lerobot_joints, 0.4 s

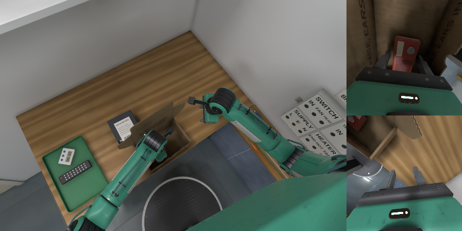R joints 5 24 -25 119 21 -101 -34, 454 -202 1011, 18 4 -98, 91 -38 16, 50. L joints 20 18 -63 94 27 -88 -19, 405 42 866, -1 0 -100, -98 -19 1, 74. Torso joints 905. Camera 241 116 1839, 29 -22 -93, -42 -90 8
{"right_j1.pos": 5.0, "right_j2.pos": 23.9, "right_j3.pos": -25.2, "right_j4.pos": 119.2, "right_j5.pos": 21.0, "right_j6.pos": -101.2, "right_j7.pos": -33.7, "right_grip.pos": 45, "left_j1.pos": 20.4, "left_j2.pos": 18.2, "left_j3.pos": -62.8, "left_j4.pos": 94.2, "left_j5.pos": 26.9, "left_j6.pos": -88.2, "left_j7.pos": -19.0, "left_grip.pos": 67, "t1.pos": 905.1}

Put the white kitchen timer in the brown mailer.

{"right_j1.pos": 5.0, "right_j2.pos": 23.9, "right_j3.pos": -25.2, "right_j4.pos": 119.2, "right_j5.pos": 21.0, "right_j6.pos": -101.2, "right_j7.pos": -33.7, "right_grip.pos": 45, "left_j1.pos": 21.6, "left_j2.pos": 19.1, "left_j3.pos": -61.6, "left_j4.pos": 100.5, "left_j5.pos": 28.6, "left_j6.pos": -94.1, "left_j7.pos": -17.5, "left_grip.pos": 67, "t1.pos": 905.1}
